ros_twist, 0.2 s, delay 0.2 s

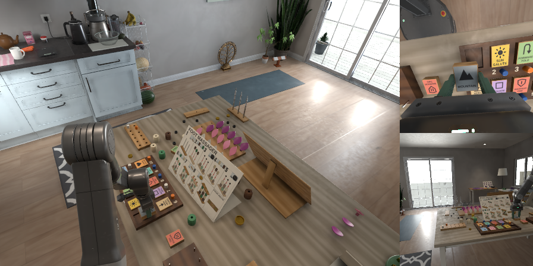R 281 372 105, 0 0 -100, 5 100 0, 53. Base. Camera 164 -209 1042, 42 63 -65, 84 -54 3

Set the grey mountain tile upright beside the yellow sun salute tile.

twist: {linear: {x: -0.009, y: 0.014, z: -0.077}, angular: {x: -0.02, y: -0.02, z: 0.02}}
gripper: {position: 0.042}
cmd_vel: {linear: {x: 0.000, y: 0.000}, angular: {z: 0.00}}
